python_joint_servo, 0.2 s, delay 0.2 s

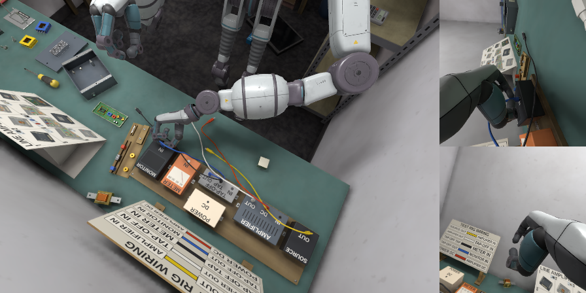R joints 44 20 -16 134 11 -77 37, 684 -100 1234, 61 30 -73, 78 -6 63, 5, tips 24 40 133, 26 77 135, 9 54 93. L joints 73 34 -87 98 2 -25 3, 765 -52 880, 83 -3 -56, -3 100 -9, 0, tips 23 -45 133, 27 -71 136, 9 -56 78. Torso joints 529. Base. Camera 932 239 1650, -31 -11 -94, -40 92 3
right.servo_j([0.766, 0.348, -0.283, 2.338, 0.197, -1.339, 0.641])
right.gripper.move(0.005)
right.move_thumb(0.024, 0.040, 0.133)
right.move_index(0.026, 0.077, 0.135)
right.move_middle(0.009, 0.054, 0.093)
left.servo_j([1.265, 0.596, -1.517, 1.707, 0.030, -0.441, 0.046])
left.gripper.move(0.000)
left.move_thumb(0.023, -0.045, 0.133)
left.move_index(0.027, -0.071, 0.136)
left.move_middle(0.009, -0.056, 0.078)
torso.move(0.529)
base.move(0.000, 0.000, 0.000)

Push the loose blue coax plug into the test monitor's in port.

right.servo_j([0.769, 0.348, -0.282, 2.337, 0.199, -1.340, 0.641])
right.move_thumb(0.025, 0.040, 0.133)
right.move_middle(0.009, 0.054, 0.092)
left.servo_j([1.277, 0.597, -1.528, 1.707, 0.046, -0.445, 0.042])
left.move_thumb(0.026, -0.057, 0.127)
left.move_index(0.029, -0.058, 0.129)
left.move_middle(0.009, -0.056, 0.079)
